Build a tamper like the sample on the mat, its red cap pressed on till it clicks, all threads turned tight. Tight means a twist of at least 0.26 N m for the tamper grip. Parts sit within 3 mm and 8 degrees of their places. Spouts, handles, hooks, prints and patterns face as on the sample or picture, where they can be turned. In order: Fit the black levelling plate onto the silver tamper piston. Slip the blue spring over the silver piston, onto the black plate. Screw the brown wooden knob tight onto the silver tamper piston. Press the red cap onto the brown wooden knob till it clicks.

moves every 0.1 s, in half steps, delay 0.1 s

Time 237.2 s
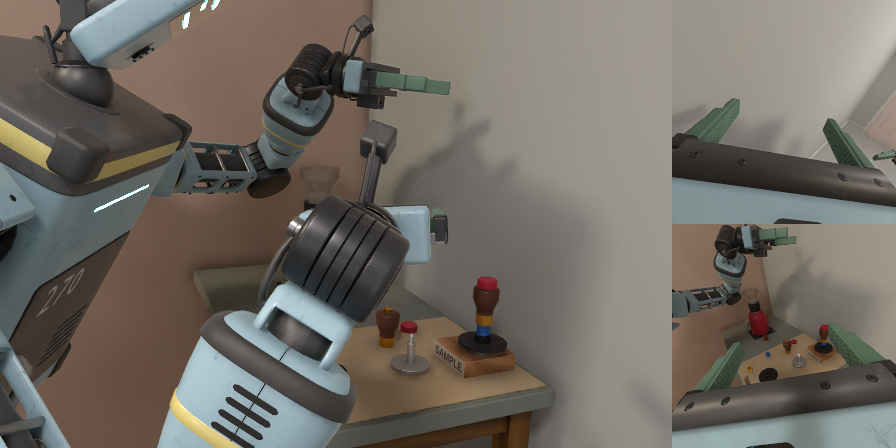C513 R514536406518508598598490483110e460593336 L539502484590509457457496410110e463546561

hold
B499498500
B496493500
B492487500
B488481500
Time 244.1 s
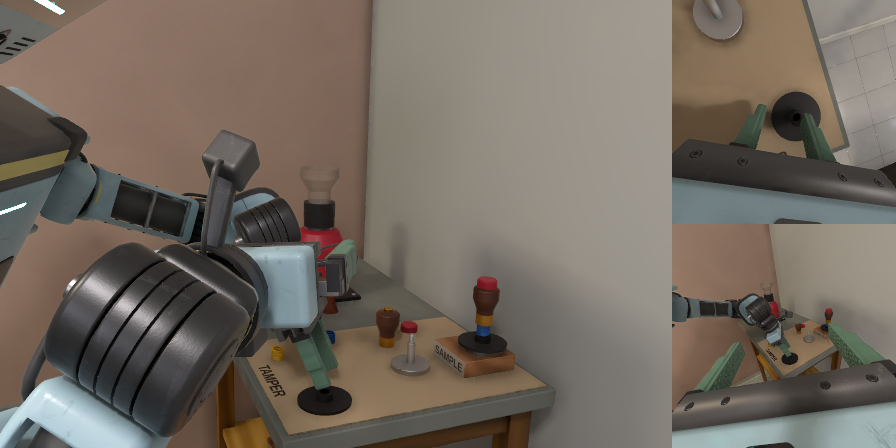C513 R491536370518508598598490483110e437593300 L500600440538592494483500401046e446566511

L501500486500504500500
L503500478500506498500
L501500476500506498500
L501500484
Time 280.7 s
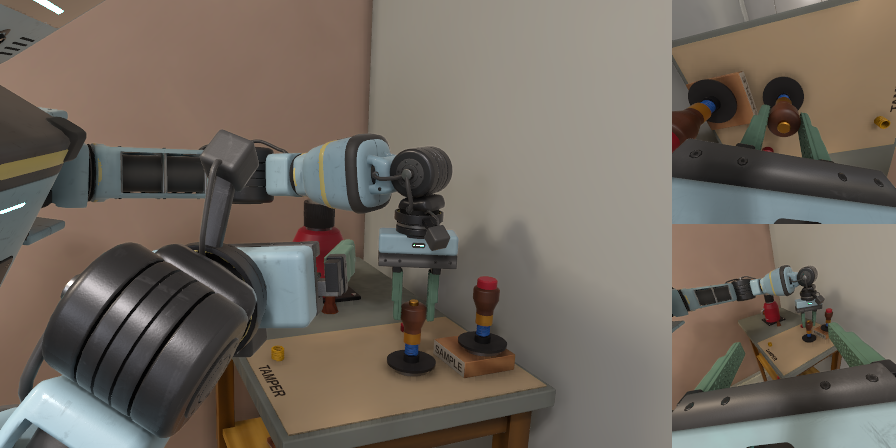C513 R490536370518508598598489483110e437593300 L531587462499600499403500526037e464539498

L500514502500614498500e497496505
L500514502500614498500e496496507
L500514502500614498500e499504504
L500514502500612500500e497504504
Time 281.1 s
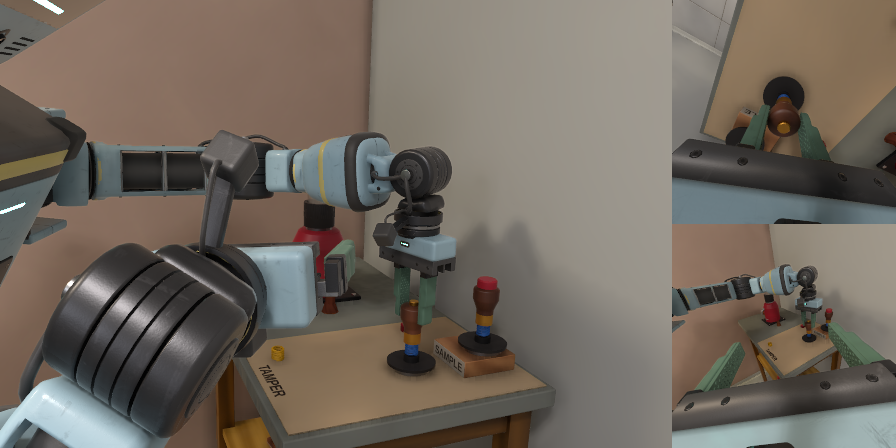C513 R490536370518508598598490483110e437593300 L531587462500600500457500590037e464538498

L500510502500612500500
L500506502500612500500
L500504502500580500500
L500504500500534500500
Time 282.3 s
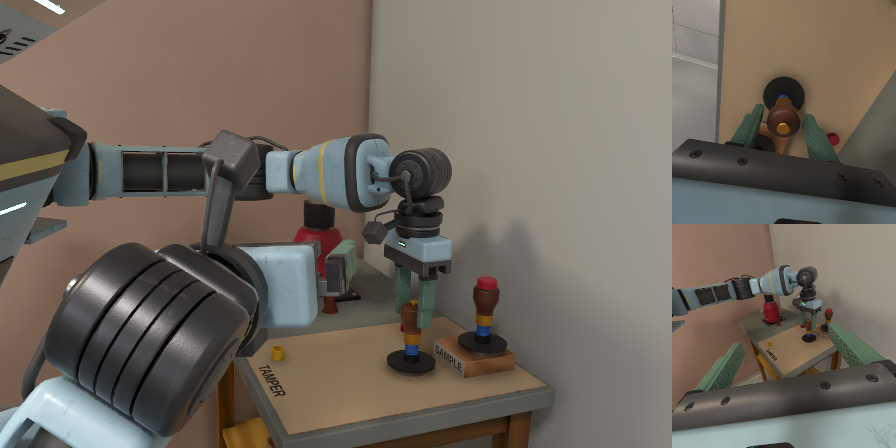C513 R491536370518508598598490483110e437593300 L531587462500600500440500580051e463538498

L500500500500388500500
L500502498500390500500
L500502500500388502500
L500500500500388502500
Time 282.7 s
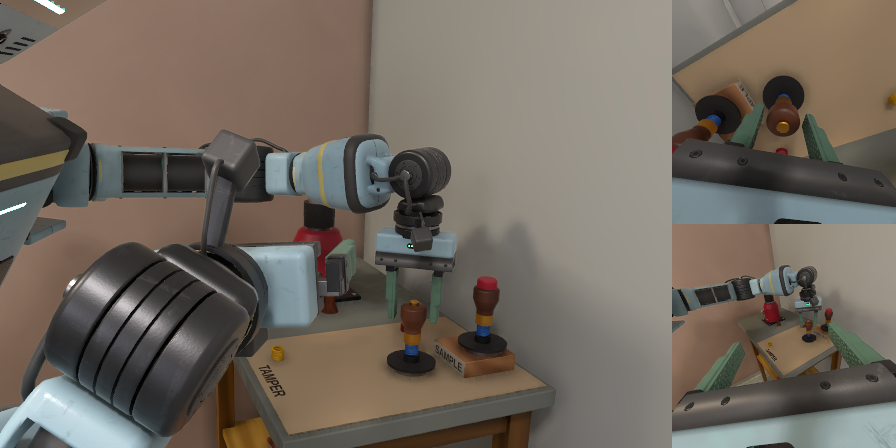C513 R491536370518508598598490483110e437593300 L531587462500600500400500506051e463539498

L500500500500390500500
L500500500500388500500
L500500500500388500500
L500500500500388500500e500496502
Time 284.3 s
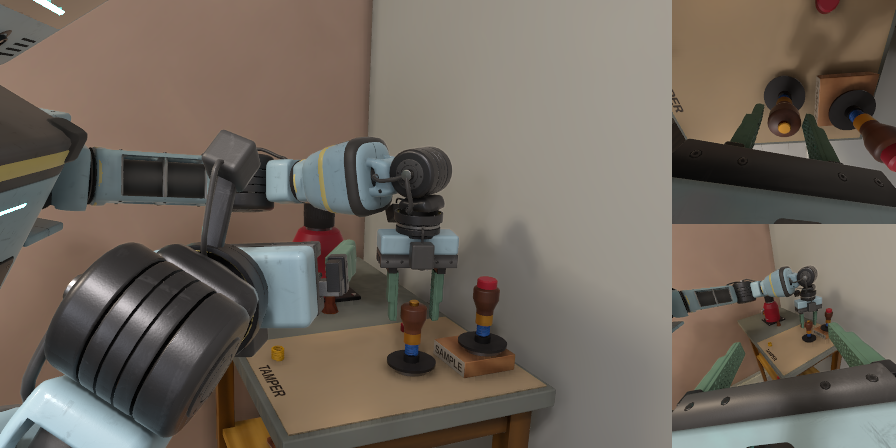C513 R491536370518508598598490483110e437593300 L531587462500600500595500531051e464543497

L500500500500402500474
L500500500500446500500
L500500500500482500500
L500500500500496500500
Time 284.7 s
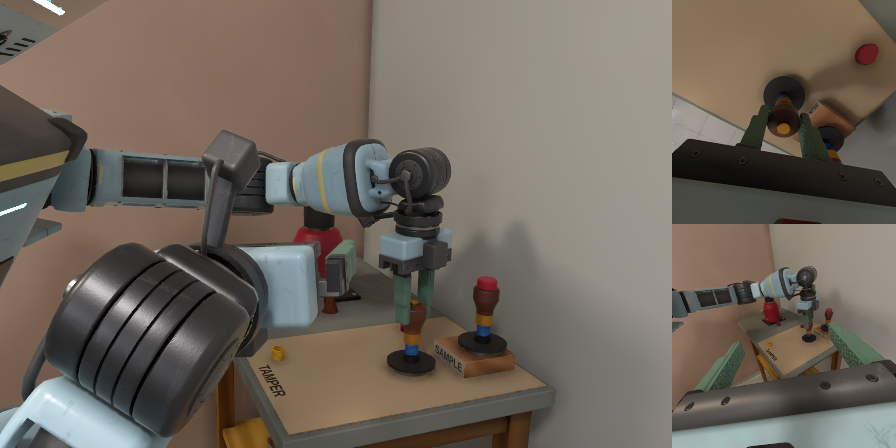C513 R491536370518508598598490483110e437593300 L531587462500600500571500570037e464544497

hold
hold
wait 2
L500506500500548500500
L500512500500596500500
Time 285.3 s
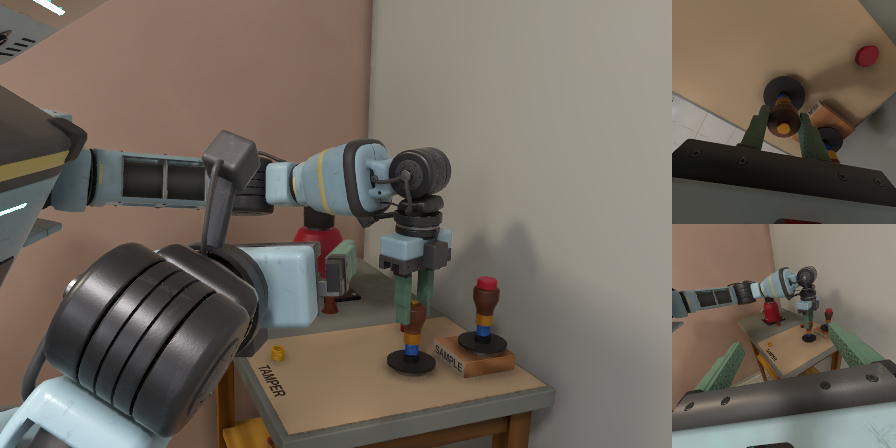C513 R491536370518508598598489483110e437593300 L531587462500600500580500559037e464544497

L500516500500610500500
L500518500500612500500
L500520500500612500500
L500520500500614500500
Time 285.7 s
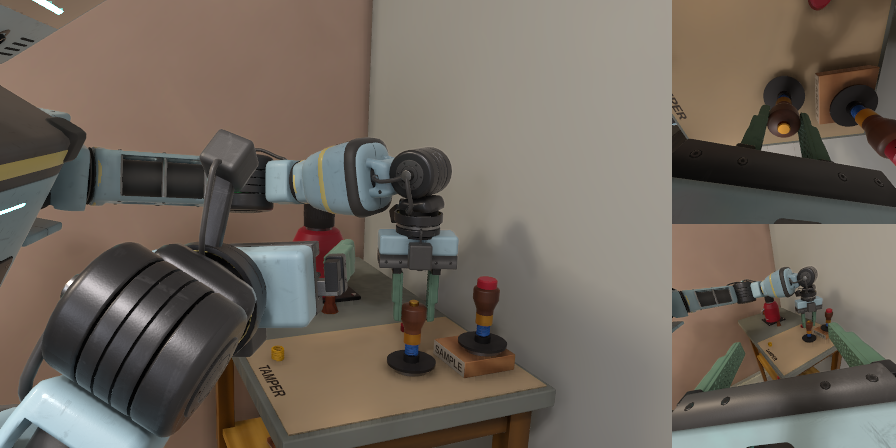C513 R490536370518508598598489483110e437593300 L531587462500600500598500480037e464543497

L498520500500614498500
L498520500500612498500
L498520500500614500500
L498520500500614500500
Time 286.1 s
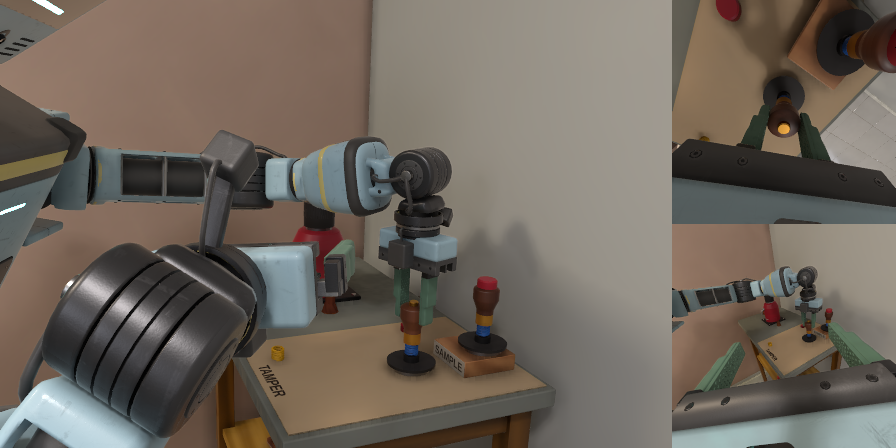C513 R490536370518508598598489483110e437593300 L531587462500600500549500413037e464542497

L498520500500614500500
L498520502500614500500
L498520502500614502500e497498504
L498520502500612502500e497496504
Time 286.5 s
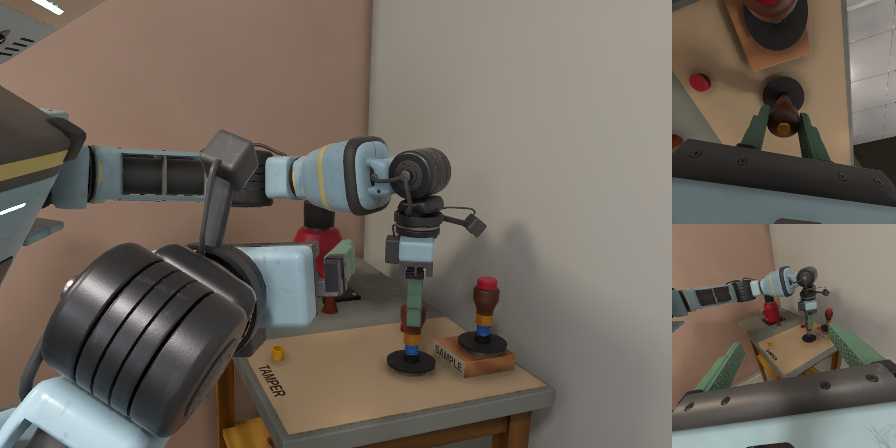C513 R490536370518508598598489483110e437593300 L532587462501600500466500406037e464540498

L498520502502612500500
L498520502502612500500
L497520504502614500500
L497520504502614500500
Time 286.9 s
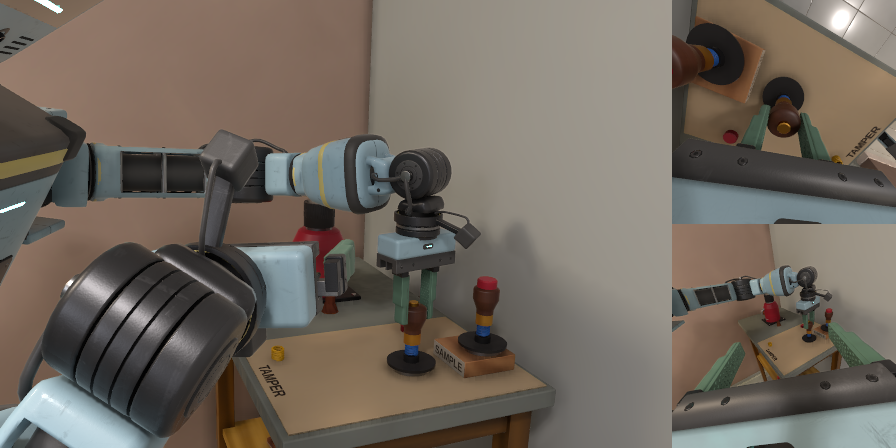C513 R490536370518508598598489483110e437593300 L531587462500600499407500464037e463539498

L499520504502612500500
L499520504502612498500
L500520502502614498500
L500520502502614498500
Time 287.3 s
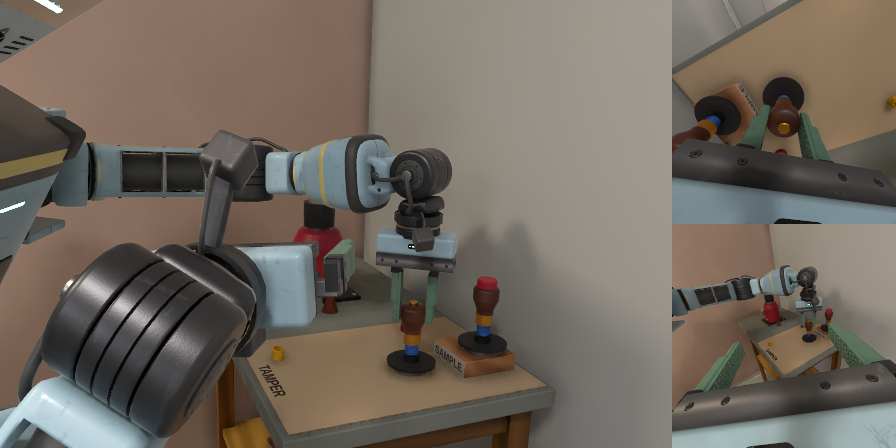C513 R490536370518508598598489483110e437593300 L531587462499600500412500547037e464539498

L500520502500614498500
L500520502498612500500
L500520502498612500500
L500514502498614500500
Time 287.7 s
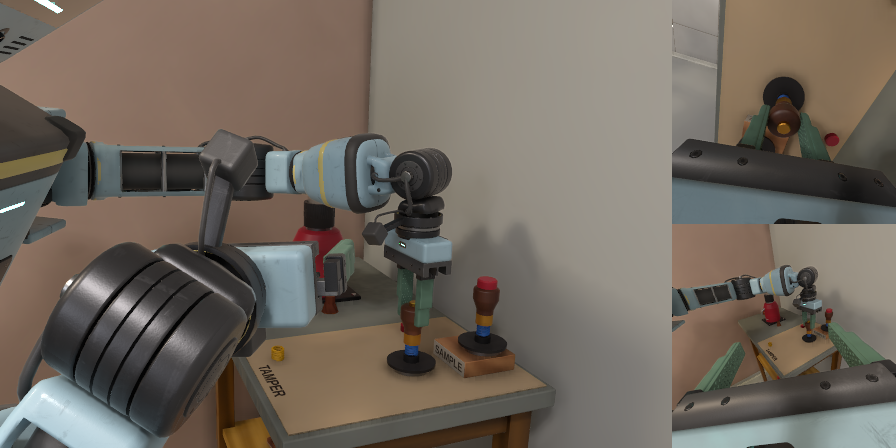C513 R490536370518508598598489483110e437593300 L531587462500600500477500597037e464538498

L500506502500612500500
L500502502500578500500
L500502500498534500500
L500502500
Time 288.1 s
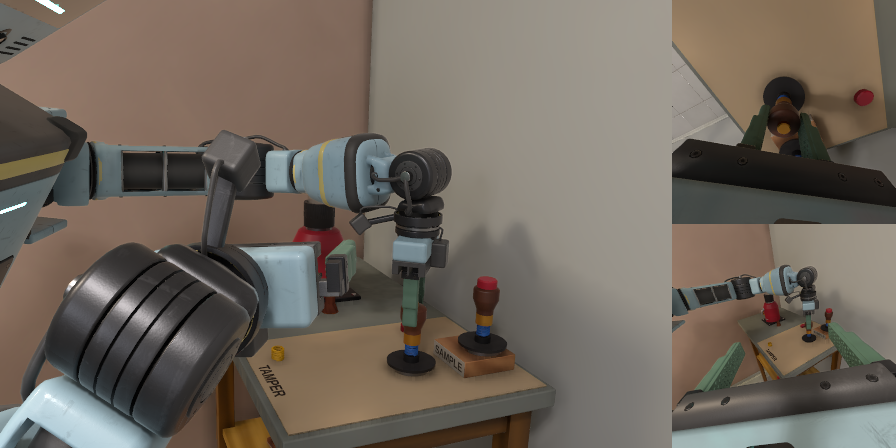C513 R491536370518508598598490483110e437593300 L531587462500600500533500594037e463538498

hold
L502502500500498500514
L502502500500466500500
L500500500498422500500
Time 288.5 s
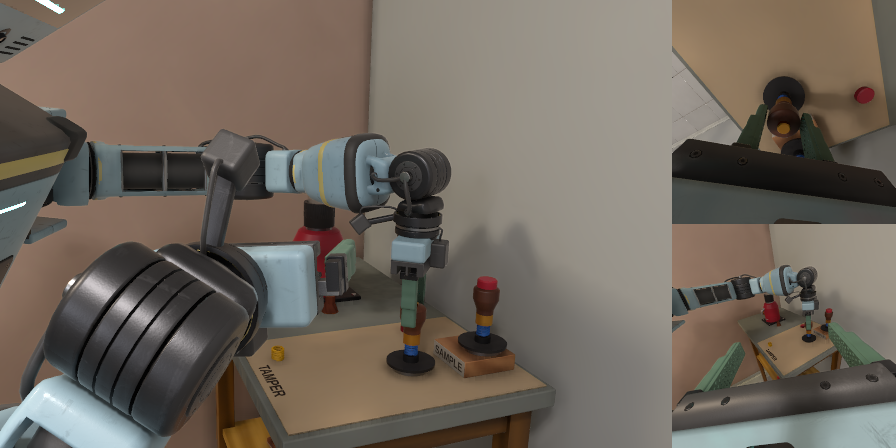C513 R491536370518508598598489483110e437593300 L531587462500600501523499597051e463538498

L500498500498396500500
L500498500500388502500
L500500500500388502500
L500502500500388500500e500498502
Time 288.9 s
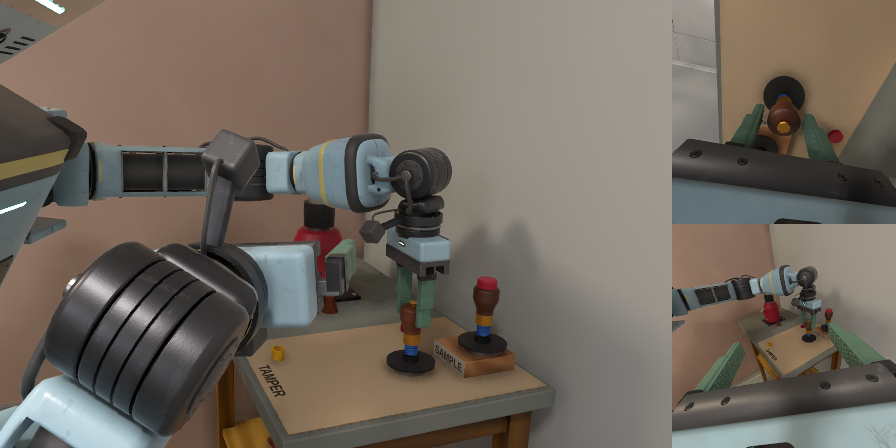C513 R491536370518508598598490483110e437593300 L531587462500600500444500583051e464539498

L500502500500390500500
L500500500500388500500
L500498500500388500500
L500500500500390500500
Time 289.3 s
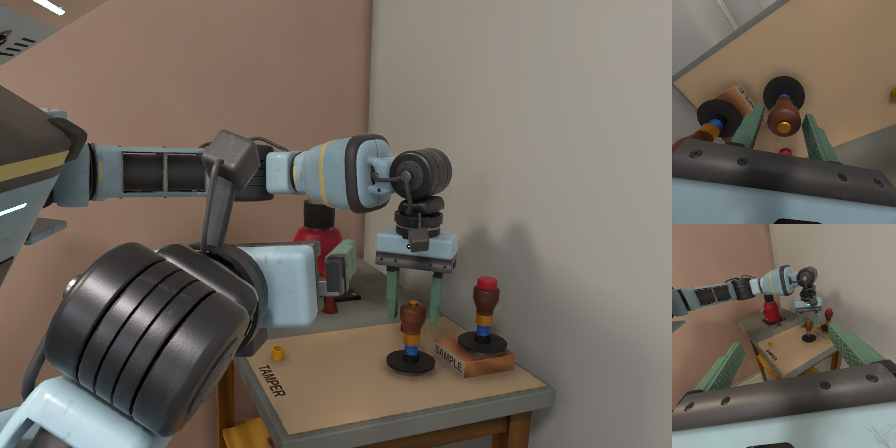C513 R491536370518508598598490483110e437593300 L531587462500600500401500513051e464539498

L500502500498388500500
L500502500498388500500
L500500500500388500500
L500500500500388500500
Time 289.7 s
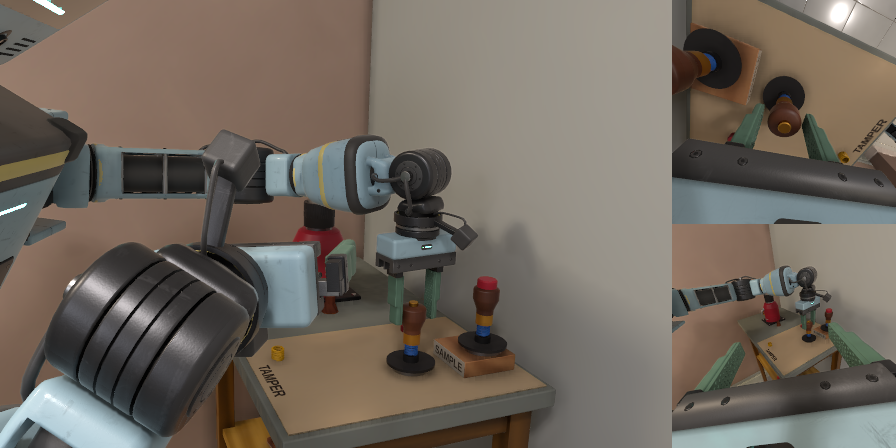C513 R491536370518508598598490483110e437593300 L531587462500600500425500434051e463540498

L500500500500388500500
L500500500500388502500
L500500500500388502500
L500500500500388500500e500498500
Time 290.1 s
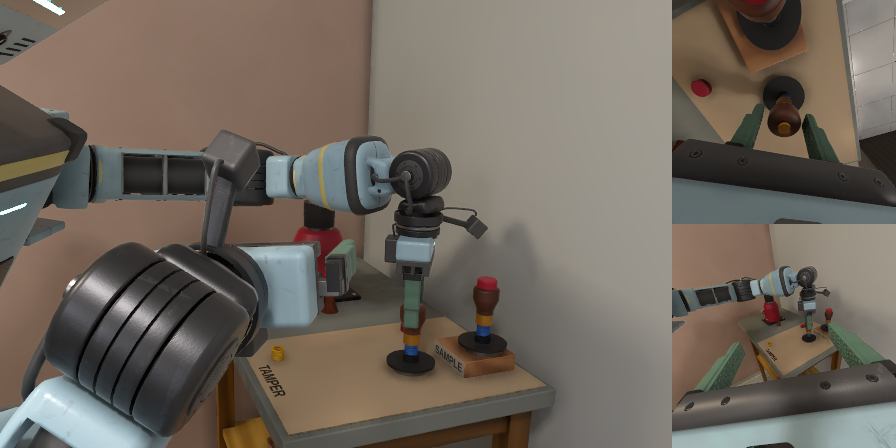C513 R491536370518508598598490483110e437593300 L531587462500600500500500400051e464541498

L500500500500388500500
L500500500500388500500
L498502500500390502474
L500500500500422500500
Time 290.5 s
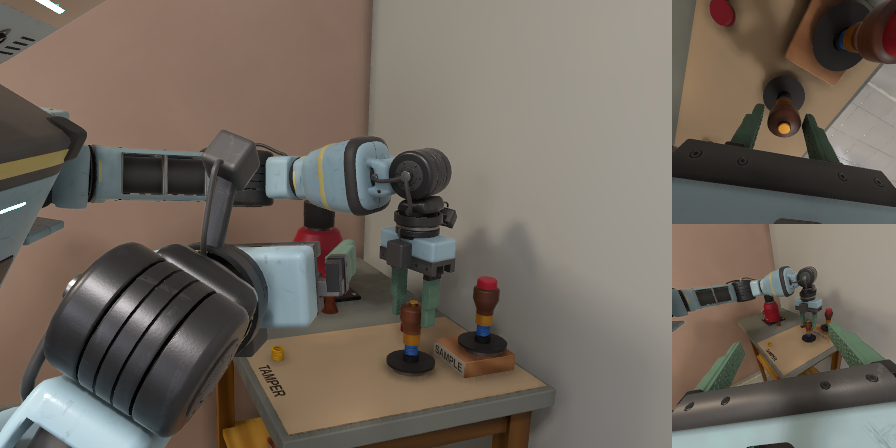C513 R491536370518508598598490483110e437593300 L531587462500600500576500434048e463541498

L500500500500464500500
hold
hold
L500508498500546500500
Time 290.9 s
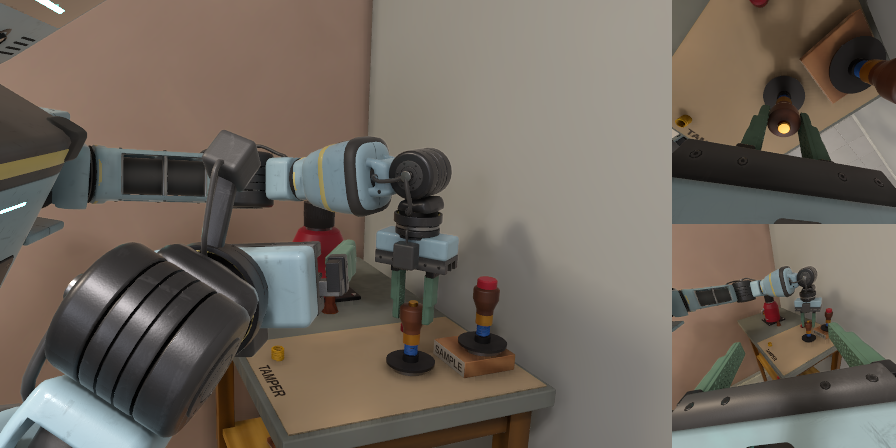C513 R491536370518508598598490483110e437593300 L531587462500600500585500447037e463541498

L500514498500592500500
L500518500500608500500
L502500500500472500500
L500500502
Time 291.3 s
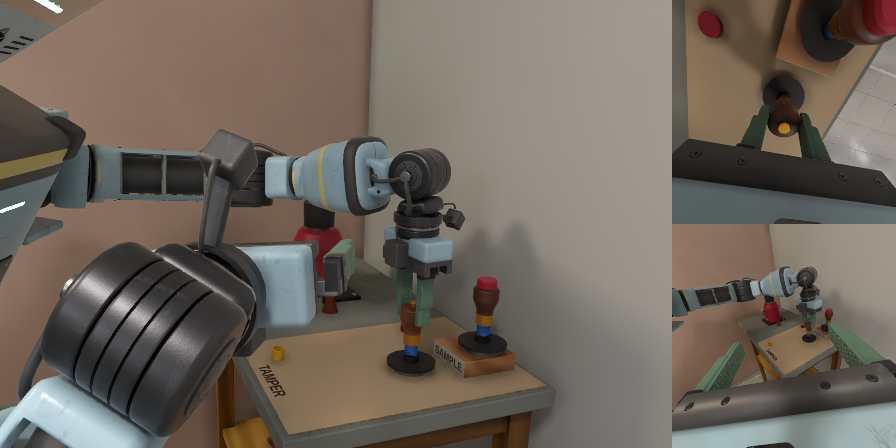C513 R490536370518508598598489483110e437593300 L531587462500600500556500417037e463541498

hold
L499500504
hold
L499502504502506502500
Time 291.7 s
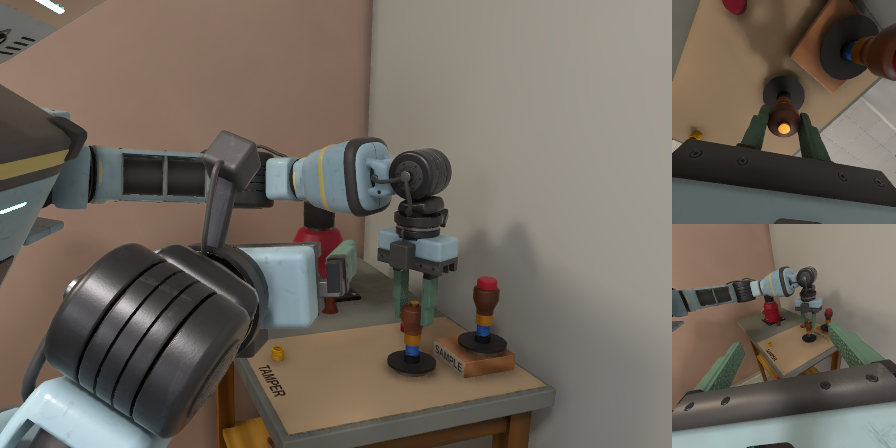C513 R491536370518508598598490483110e437593300 L531587462501600499573499431037e463542498

L497510504502518502500
L497520504504534501500
L499526504504556503500
L499532504502570502500
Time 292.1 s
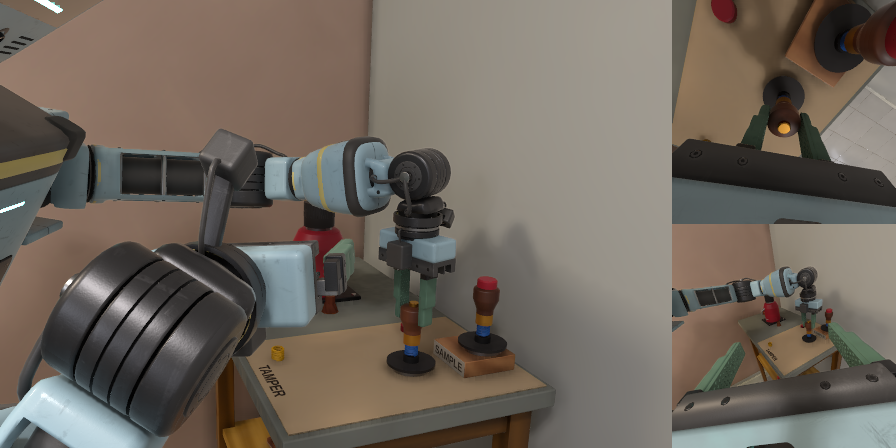C513 R490536370518508598598489483110e437593300 L531587462501600500554500416037e464541497

L499534504502568502500
L499534504502558502500
L499532504501542504500
L497532504503526505500
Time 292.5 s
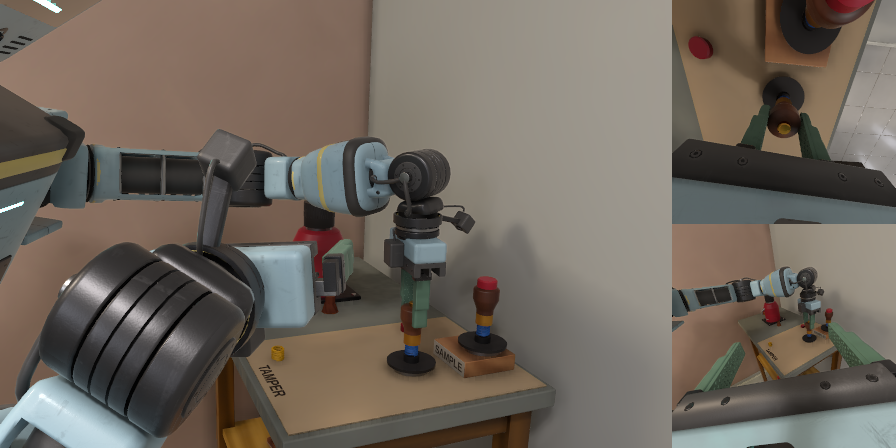C513 R490536370518508598598489483110e437593300 L531588462501600499519499402037e463541498

L497530504504516503500
hold
hold
L497516504
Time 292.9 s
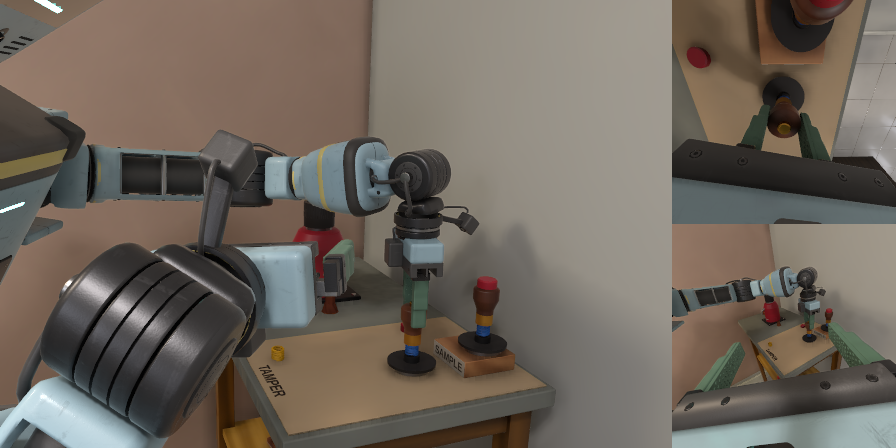C513 R490536370518508598598489483110e437593300 L532588462501600500515499401037e463541498

L497506504
L497502505
L497502504504502503512
hold
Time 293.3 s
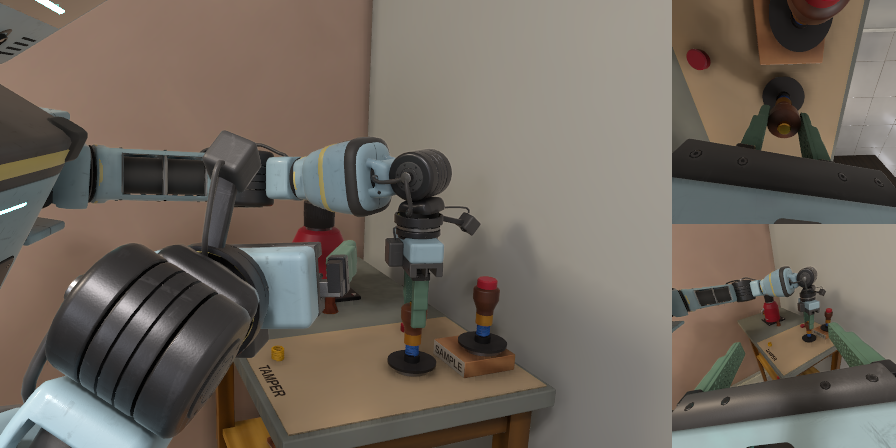C513 R491536370518508598598490483110e437593300 L532588462501600500513500401037e463541498

hold
L500500502
L500498500
L500488500
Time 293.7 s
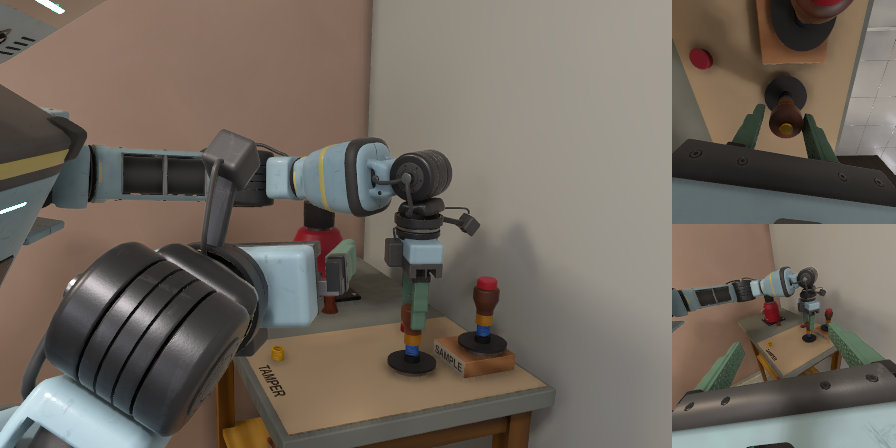C513 R491536370518508598598489483110e437593300 L531588462499600501513501401049e464541497

L500476502
L501456506498500498500
L501442515501498494500
L506454542503496484500
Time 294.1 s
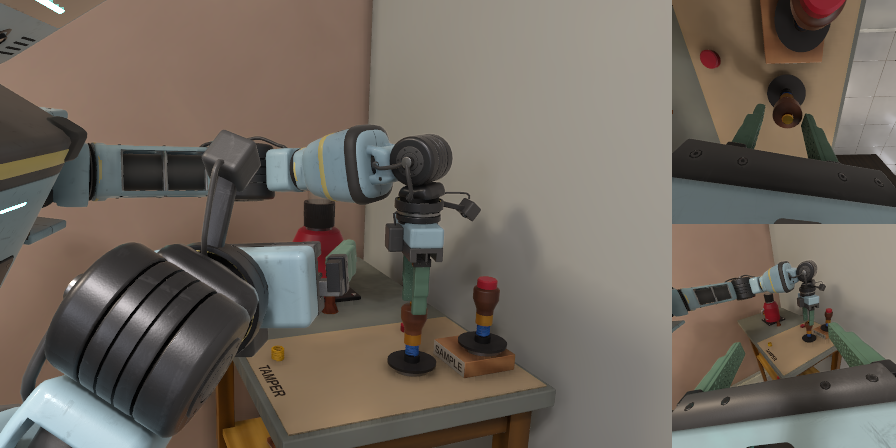C513 R491536370518508598598490483110e437593300 L531579464502600501513501401049e463537499

L508484571505492475500
L509518586504490470500
L509544582504492470500
L510554580506492471500
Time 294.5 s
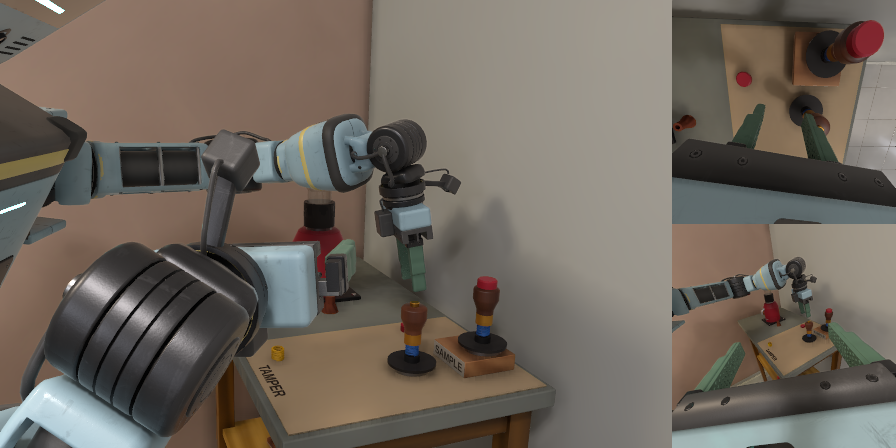C513 R491536370518508598598490483110e437593300 L533581481522597506519501402049e453539513

L508558577506492473500
L508560569505494475500
L506562560505494478500
L504556540503496484500e473512521
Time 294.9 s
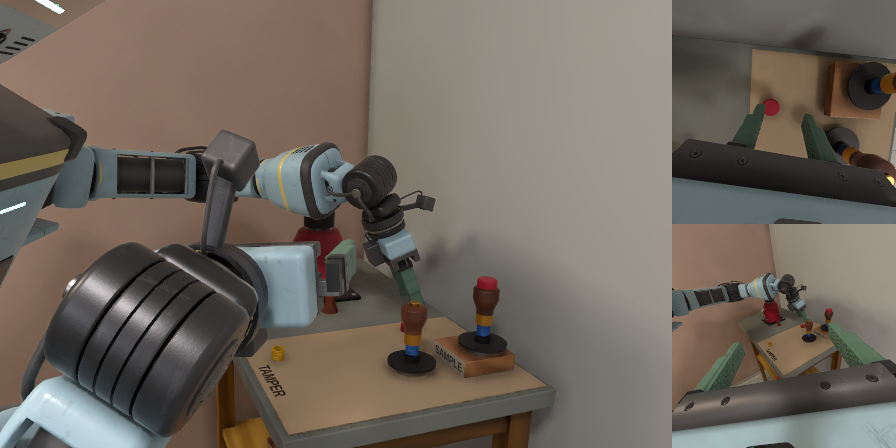C513 R491536370518508598598490483110e437593300 L535594496540591511525501403049e443545522

L502546521502498492500e486510509
L500526508
L500512502
hold
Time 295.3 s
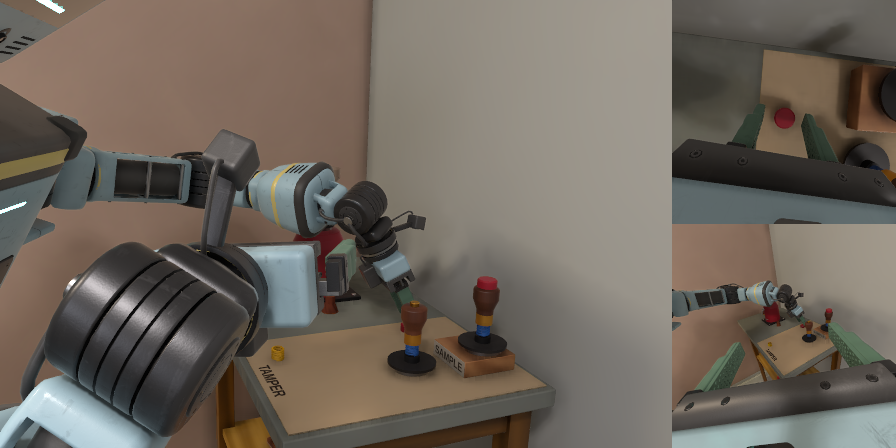C513 R491536370518508598598490483110e437593300 L535601499543589512526501403049e441547523

hold
hold
L501508496500498498500
L501516494500498498491
L501520496
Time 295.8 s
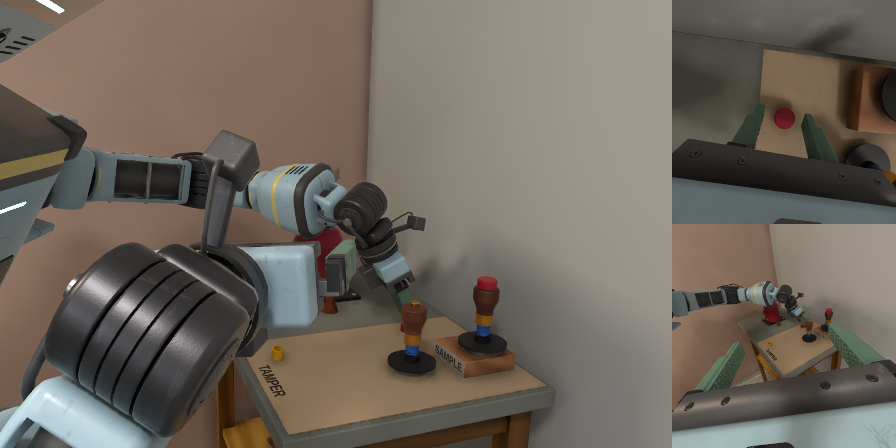C513 R491536370518508598598490483110e437593300 L535602499544589513527501404048e441548523

L500518498
L500512500
hold
L500500500
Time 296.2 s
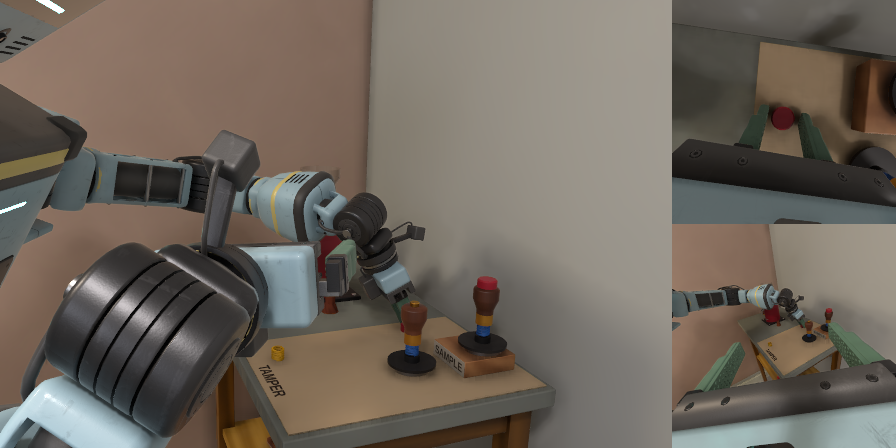C513 R491536370518508598598490483110e437593300 L535605498544589513527501404040e441549523

L500500500500500500476
hold
hold
hold
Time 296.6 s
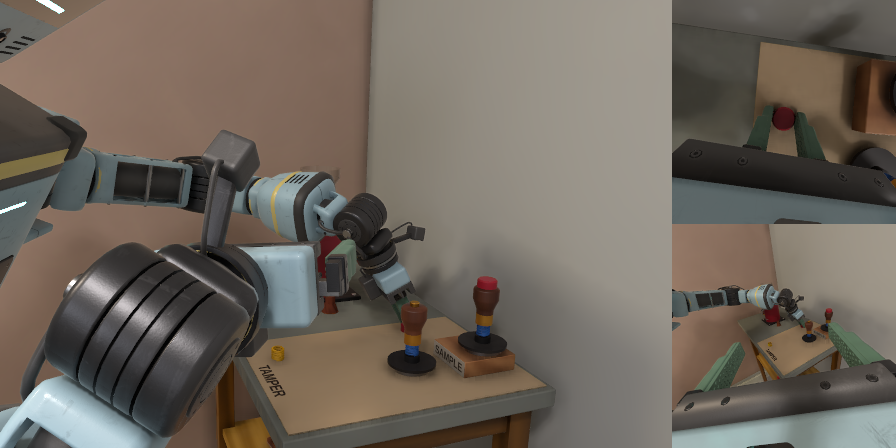C513 R491536370518508598598490483110e437593300 L535605498544589513526501404028e441549523

L500498500
L500488500
L500470498
L501444496
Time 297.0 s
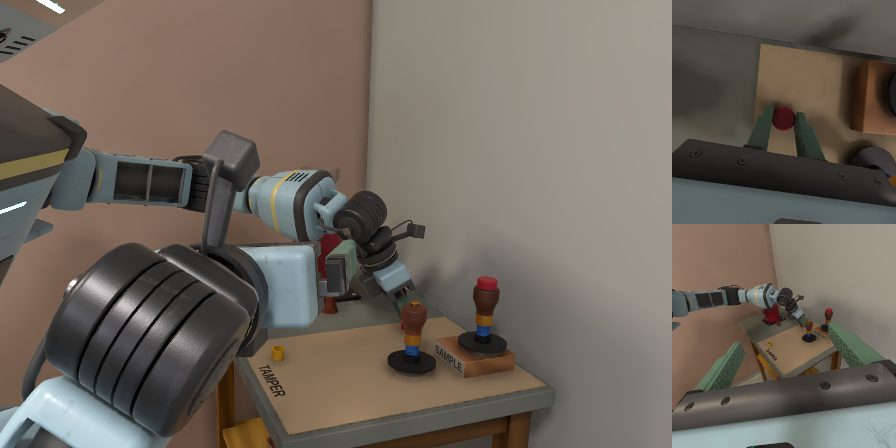C513 R491536370518508598598490483110e437593300 L535602498544589513526501404028e441548523

L501424488500502500500
L503416468500508500500
L505420446500512502500
L508436424500514502500
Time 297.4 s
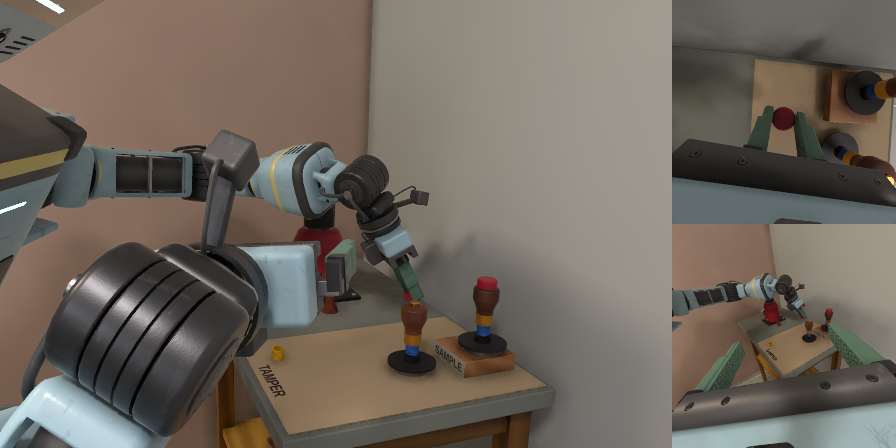C513 R491536370518508598598489483110e437593300 L536585491544589510522501402028e444542521

L508456406500518500500e537482469
L508472402500518500500e536486467
L508482404500518500500e536492463
L507490420500516500500
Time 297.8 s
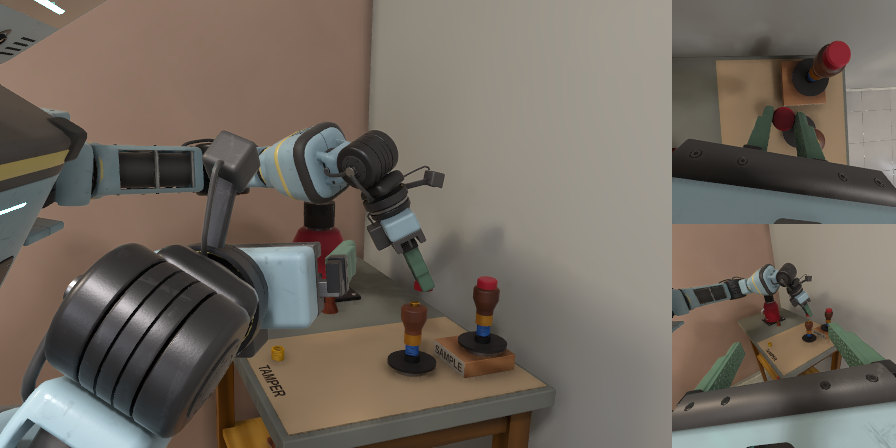C513 R491536370518508598598490483110e437593300 L538577470545589504508501400028e452540514

L504498440500512500500
L503502468498506500500
L500504490
hold
